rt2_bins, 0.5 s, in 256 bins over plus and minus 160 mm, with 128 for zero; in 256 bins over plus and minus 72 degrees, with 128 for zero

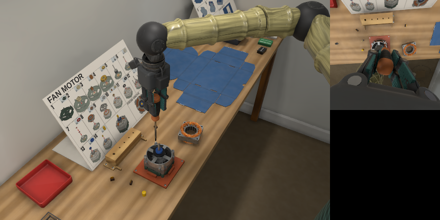R 674 -317 253, -1 0 -100, -37 -93 1, 27. Camera 277 323 921, 36 -64 -68, -87 -50 0

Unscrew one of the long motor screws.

0 128 128 127 128 128 30 254
